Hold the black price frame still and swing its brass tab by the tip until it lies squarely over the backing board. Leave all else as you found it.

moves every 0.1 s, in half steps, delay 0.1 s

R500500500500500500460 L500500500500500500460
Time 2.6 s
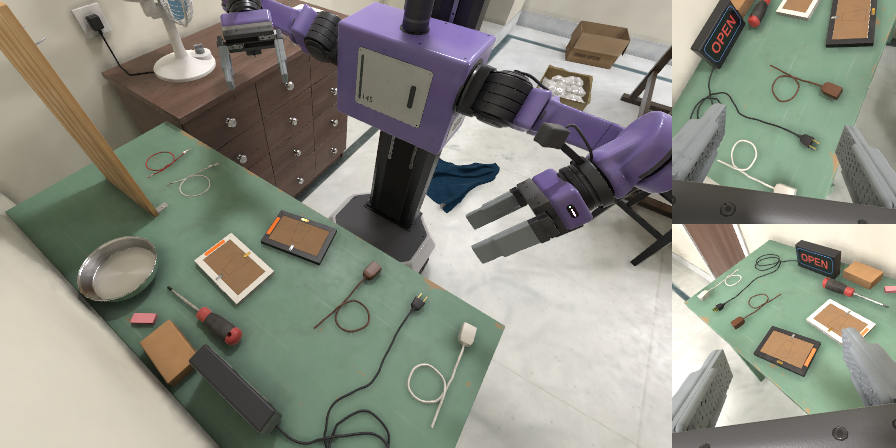C554 R460585392520549415402504479094e428591513 L550601312427567491529543585094e649603362

R502504498502500500460 L494502502502498500460
R506512494504498502460 L486506506504496498460
R510530486510498504460 L466516512508490494460
R518548476516496506460 L444528520512484492460
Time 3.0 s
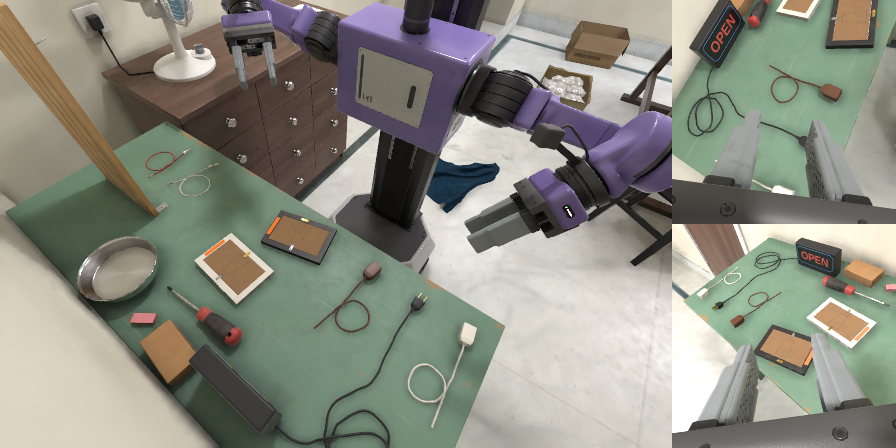C554 R461586391520550416402503479032e428590512 L549601313427568490528542586026e649603362

R524566466520494508482 L420540529514478490500
R528580458524492508500 L404550535516474488500
R530588456524492508500 L394554537518474488500
R530592456524494508500 L390558539518474488500
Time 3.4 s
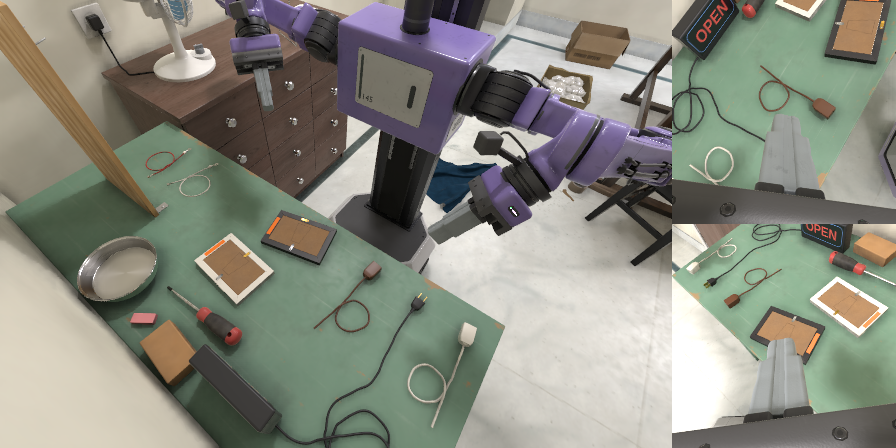C554 R465597385521561424403502475000e426583506 L535608318433574488519533593000e645598357

R530592456524494510500 L390560539518474488500
R532594458524494510500 L392564539518474488500
R530594458524494510500 L394564539516474488500
R528596460524494508500 L394568537518474488500
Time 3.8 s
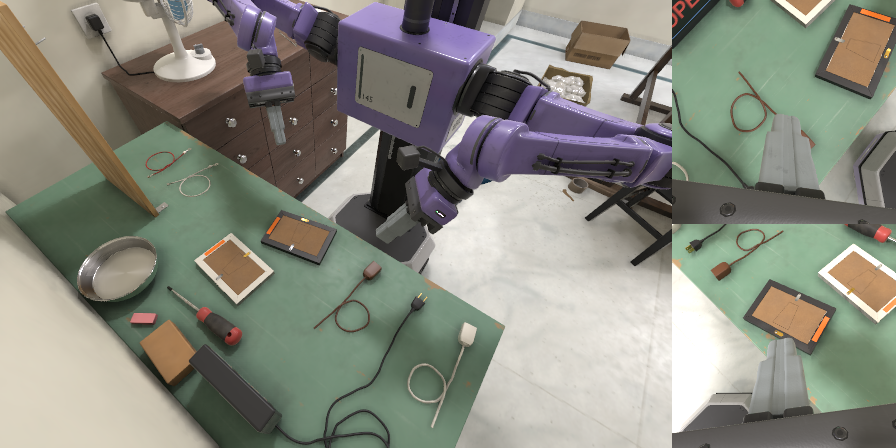C554 R470613377520573434404501472000e425574492 L516619324441580487506521598000e632589346

R526596460524492508500 L396572537518474488500e386470451
R526596464524492508500 L398578535518472488500e380480457
R522594466522492510500 L408580531516474488500e382494465
R520590472522494510500 L418582527516474490500
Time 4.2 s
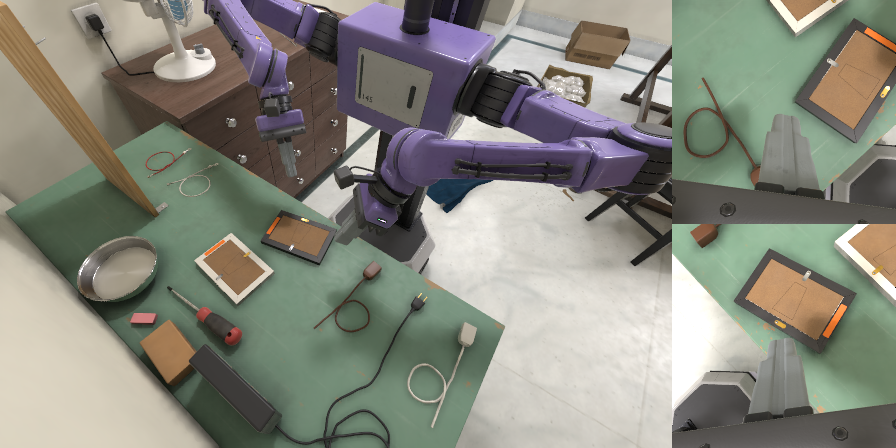C554 R475630371519583447405500468000e426569475 L499631330450586487492511599000e613583338

R516580478520494508500 L434578520516476490500
R510566484520496508500 L452570514514478492500
R506550490516496506500 L468554506512482492500
R504534494 L484540502508488496500
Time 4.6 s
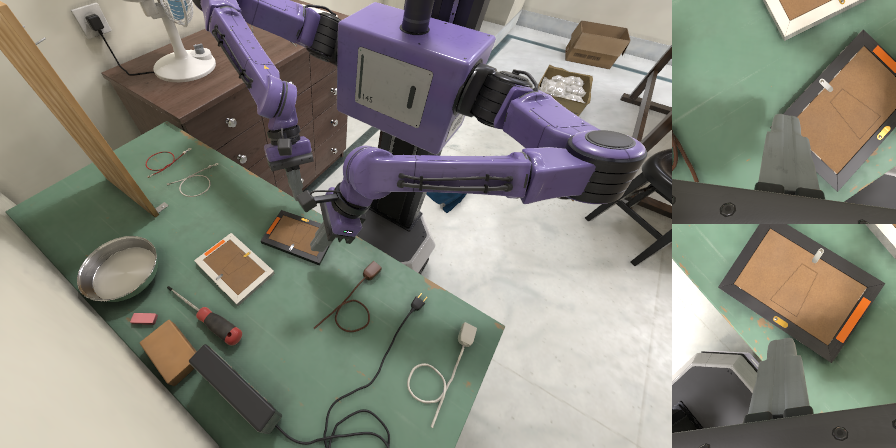C554 R477644367516589458406500465000e428568460 L488644334457590489479502598000e596584334

R502520498506498502500 L492524500504492498500
hold
hold
hold
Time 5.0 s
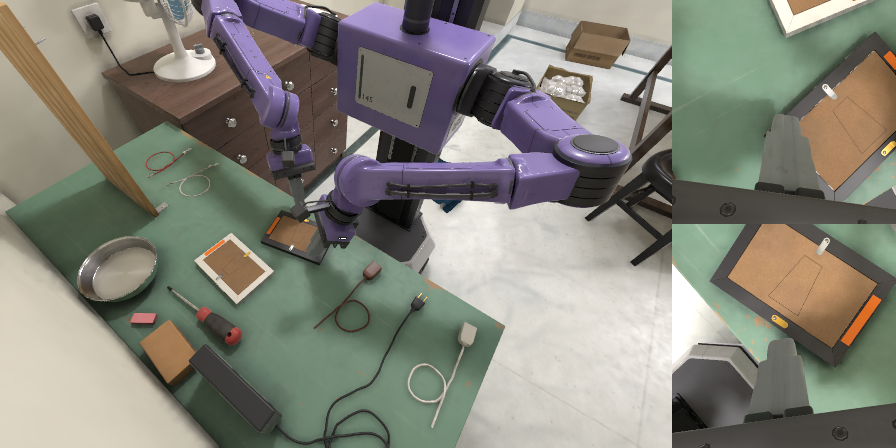C554 R477647366515591462407500463000e429569456 L486648334459591489474500597000e591585333

hold
R500502494 L502502500
R502508486 L502508500
R502516474 L502514500
R502520464 L502518498
R502522464 L502518498
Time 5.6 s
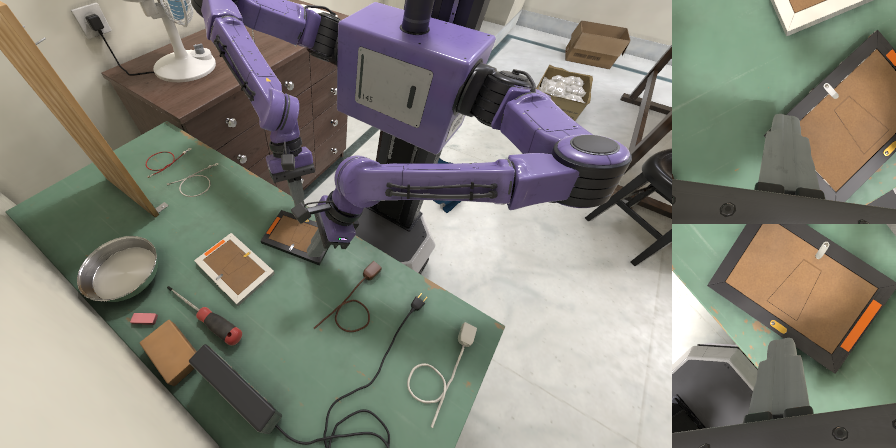C554 R477648364515591462407500463000e430569454 L486649334459591489474500597000e592586333

R500518472 L502518498
R500516484 L500516500
R500512492 L500514500
R500512498 L500512502
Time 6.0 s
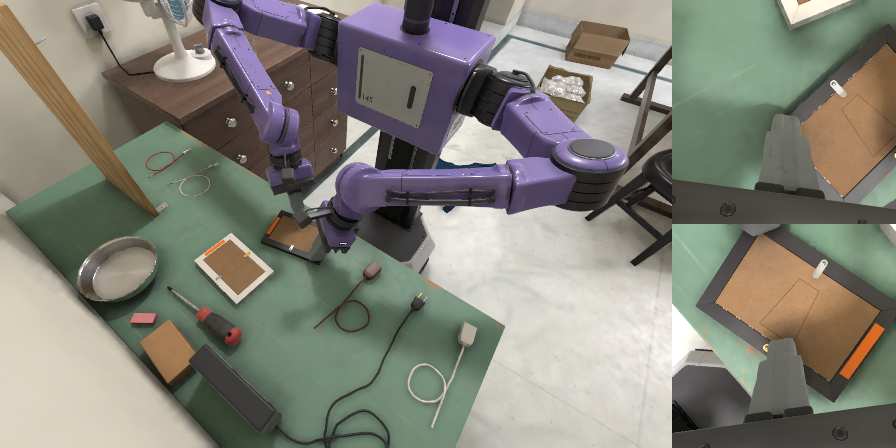C554 R478652359515591462407500463000e431571449 L487653333459591489474500597000e592587333

R500512498 L500516502
R500514500
L500514500
hold
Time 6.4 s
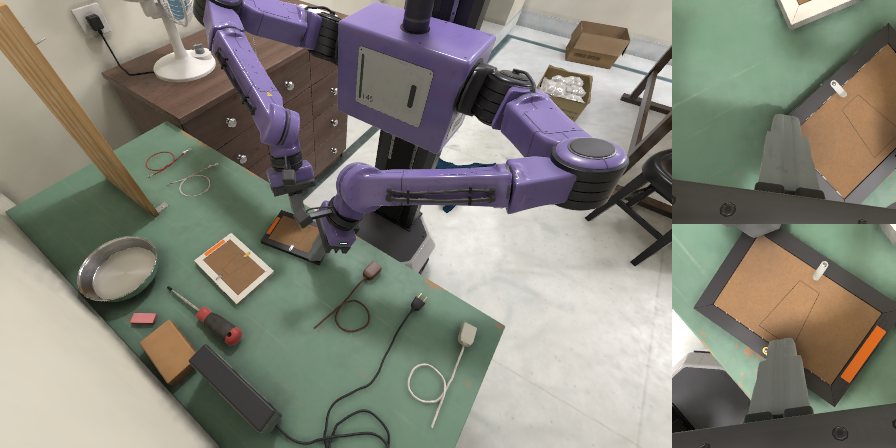C554 R478652359515591461407500463000e431572448 L487653333459590488474501597000e592587333

hold
R500512498
R500508498
R500506496 L500512500
R500504492
R500504486
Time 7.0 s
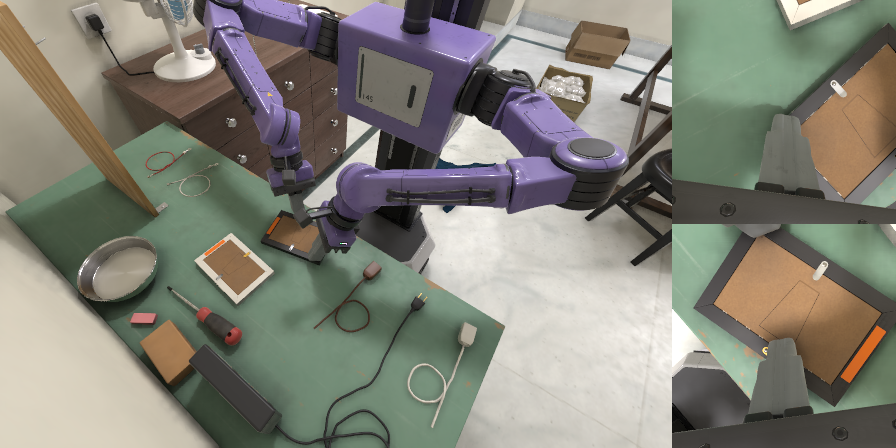C554 R478652359515591461407500463000e431572448 L487653333459590488474501597000e592587333

R498504482
R496504480
R498504480
R500506480
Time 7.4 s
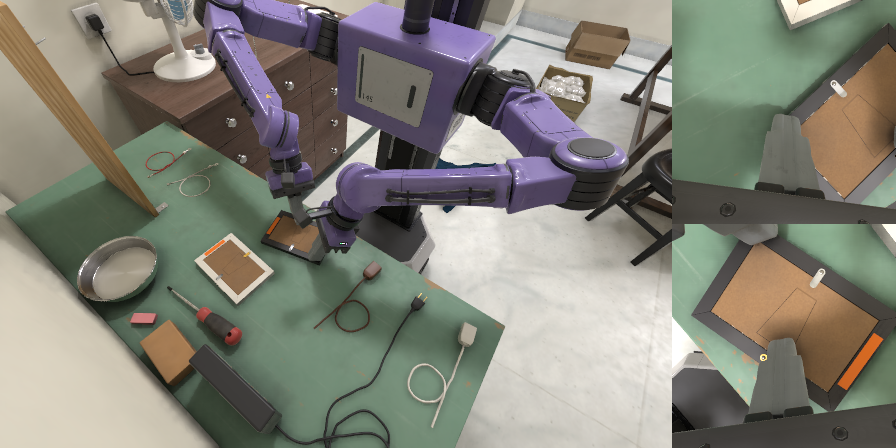C554 R477652357515591462407500463000e432572446 L487653333459590488474501597000e592587333

R502504480
R504504482
R506504486
R506506488
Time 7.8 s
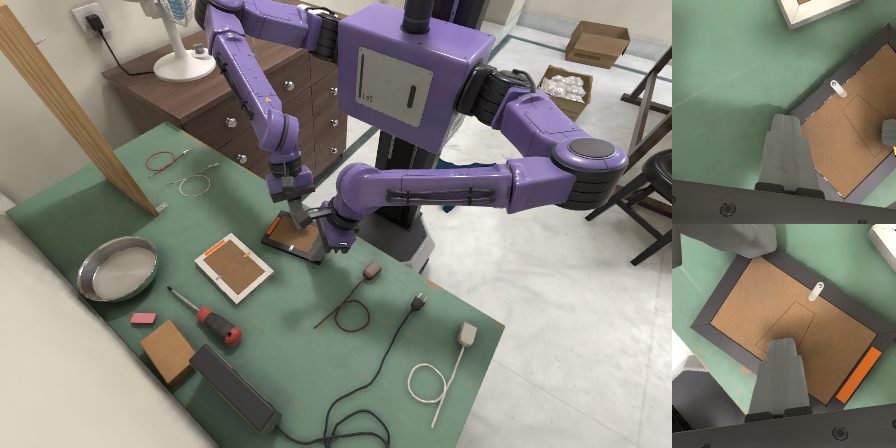C554 R478652354515591462407500463000e433573444 L487653333459590488474501597000e592587333

hold
R502506494
hold
R500504496
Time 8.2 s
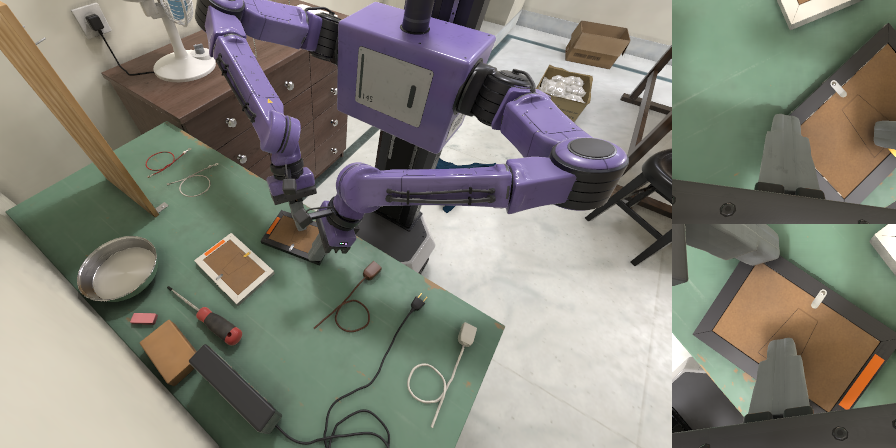C554 R479652353515591462407500463000e433573443 L487653333459590488474501597000e592587333

hold
hold
R498496500
R498486506 L500510502
R496476520 L500506502
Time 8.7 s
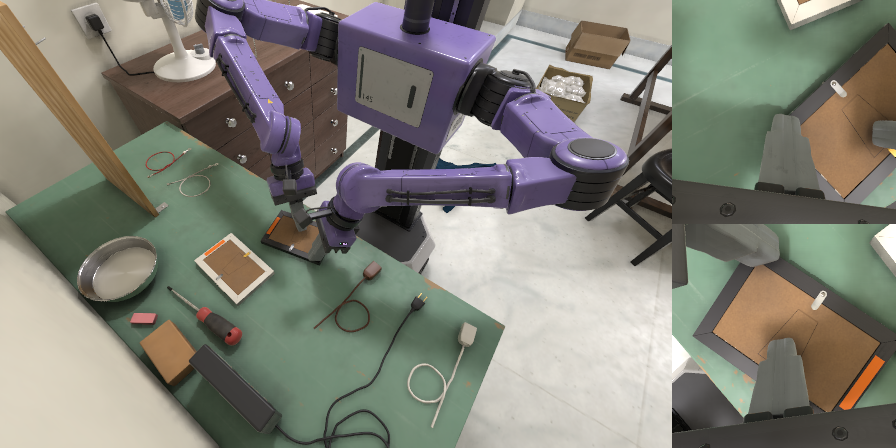C554 R479652353515591462407500463000e433573443 L487653333459590488474501597000e592587333

R496470534 L502498502
R498474546 L504488502
R502482550 L506476502
R504490542 L506472502
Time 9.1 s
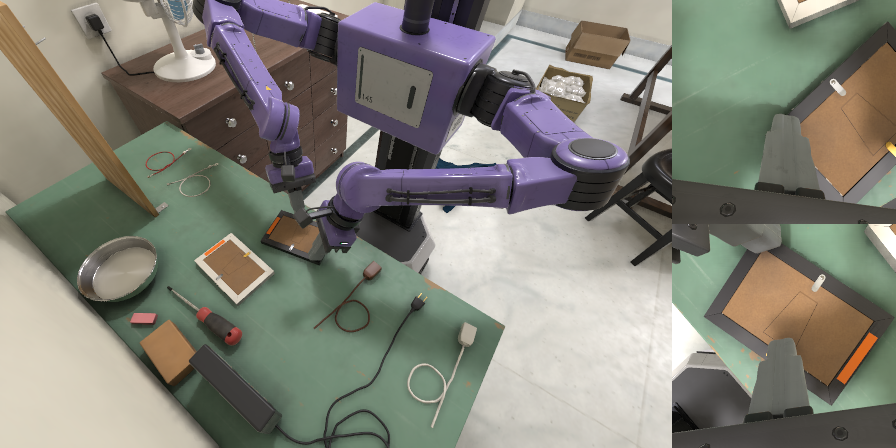C554 R478648359515591462407500463000e432570448 L487652333459591489474500597000e592587333

R504496530 L506480502
R500498516 L504490502
hold
hold
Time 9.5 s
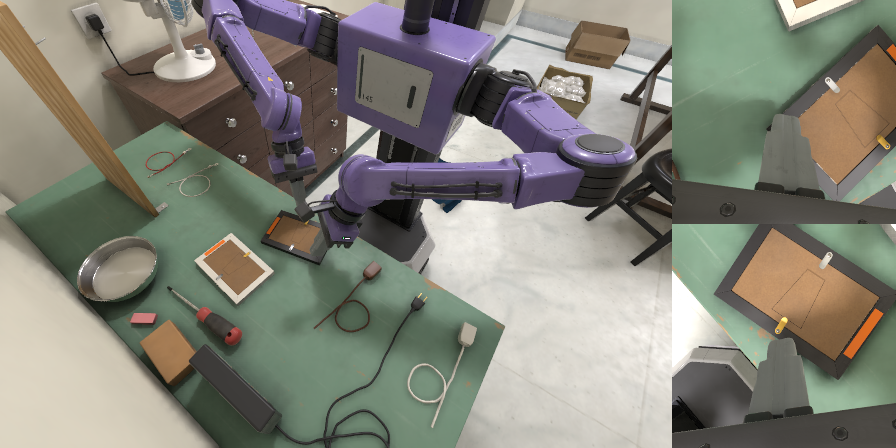C554 R479647364515591461407500463000e430569453 L488648334459591489474500597000e593585333

hold
R498486506500500500540 L506486500500500500540
R494470512500500500540 L514470500500500500540
R490442522500500500540 L524442502500500500540
R486422530500500500540 L532422504500500500540
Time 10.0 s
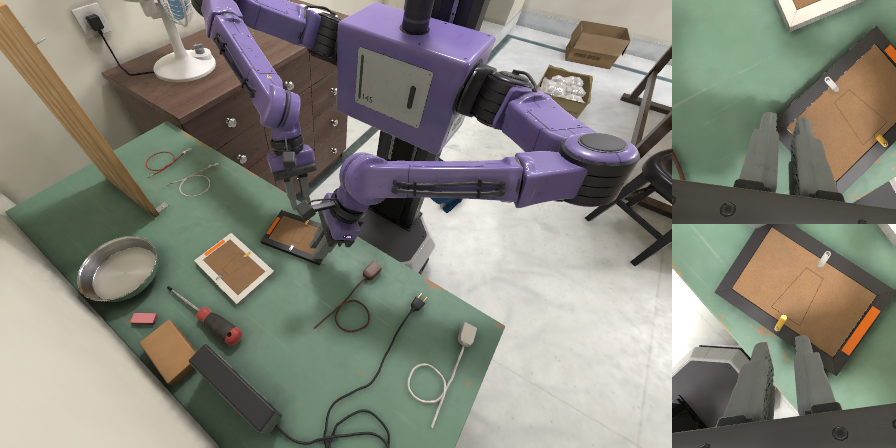C554 R478645364515591462407500463036e430568455 L489646334459591489474500597030e594585334

R484410534500500500540 L534408506500500500540
R482412532500500500520 L534410504500500498525
R486430526 L528430504
R492450518 L520452502
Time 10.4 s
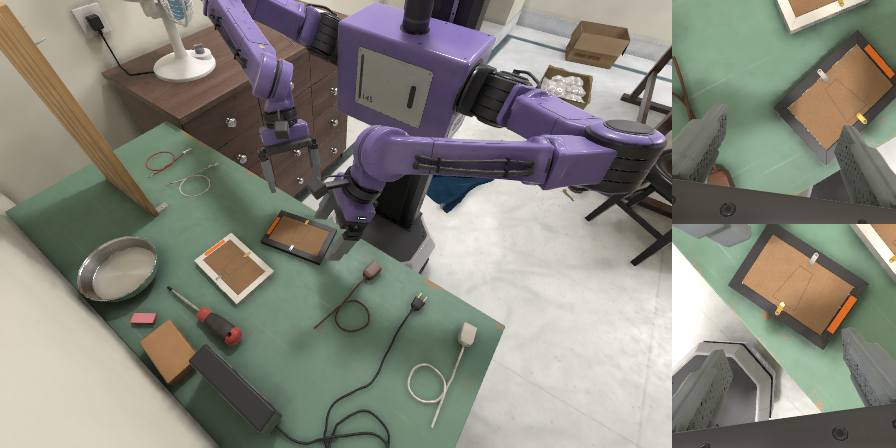C554 R475631370515591461407500464094e429565464 L494632334459591489474500597094e601580336

R496474510 L510474500
L504488500
R498496500
hold
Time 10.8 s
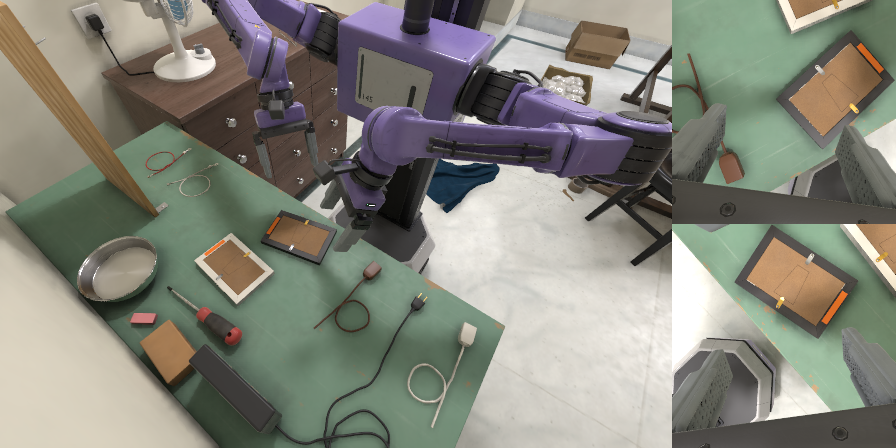C554 R474624372515591461407500463094e429564468 L497626335460591489474500597094e603577337

hold
hold
hold
hold
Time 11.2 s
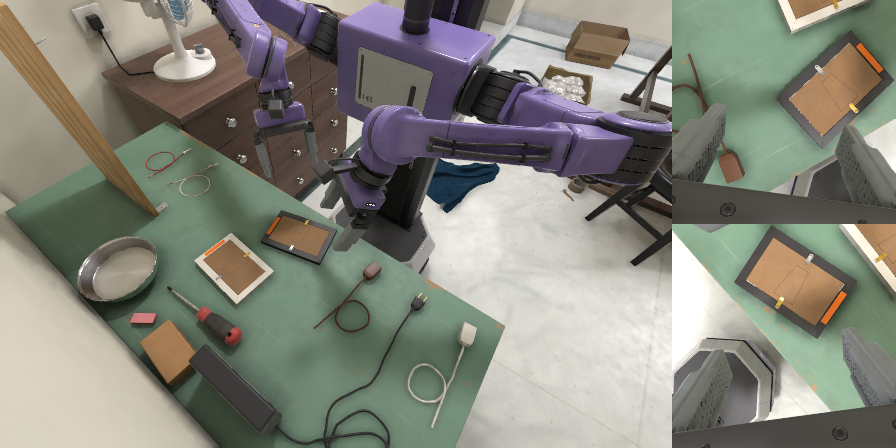C554 R474624372515591461407500463094e429564468 L497626335460591489474500597094e603577337

hold
hold
hold
hold
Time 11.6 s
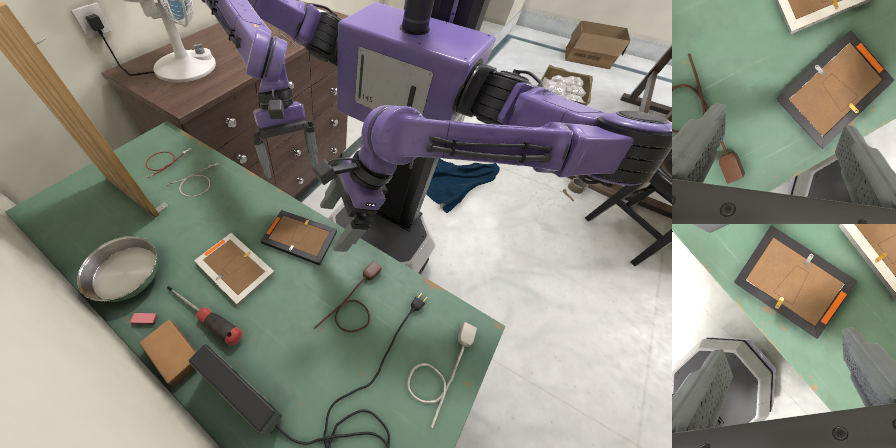C554 R474624372515591461407500463094e429564468 L497626335460591489474500597094e603577337

done
